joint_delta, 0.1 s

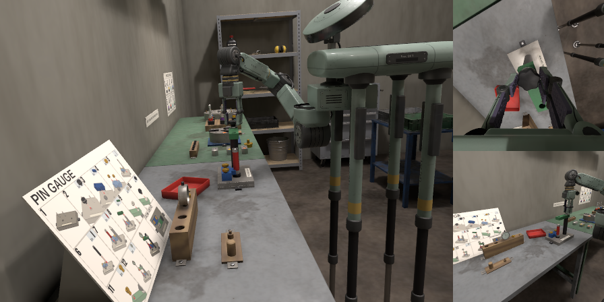R joints 80 113 -50 119 -49 109 163, 524 -59 228, 0 0 -100, -95 32 0, 39. Torso joints 604. Base. Camera 451 1287 446, 8 -97 -25, -100 -6 -7

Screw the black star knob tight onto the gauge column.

R501499499503499498363517 T502 B500500500
